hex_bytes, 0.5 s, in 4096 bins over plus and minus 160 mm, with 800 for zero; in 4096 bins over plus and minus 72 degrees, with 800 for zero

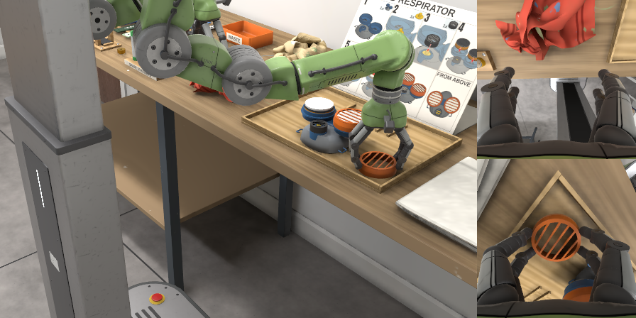R 312 687 1164, 0 100 0, -100 0 6, 72, tips 18 -45 147, 18 43 147, -18 43 147, -18 -44 146. L -89 569 1525, 0 100 0, 61 0 -79, 126, tips 18 74 147, 18 -74 147, -18 -74 147, -18 74 147. Base. Camera 716, 0 51 86, 100 0 0

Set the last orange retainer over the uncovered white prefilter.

7FC80B5197FF7FF80F9178008557F38007997E78007997E880086B7E7800800800800800800000800800800800800800800800800800800800800800800
